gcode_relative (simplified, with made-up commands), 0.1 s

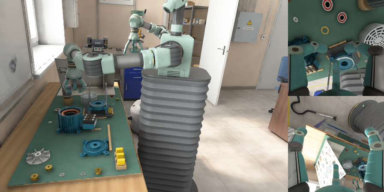R 333 -414 317, 0 0 -100, -23 97 0, 142, tips 0 -82 147, 71 41 147, -71 41 147. L 580 144 145, 0 0 -100, 41 -91 0, 45, tips 0 31 133, 26 -15 133, -26 -15 133. Base. Camera 66 1212 576, 9 -93 -36, -99 -12 6

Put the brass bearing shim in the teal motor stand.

T2 G91 G1 X3.7 Y6.2 Z-11.4 A0.0 B0.0 C3.0 S45.1
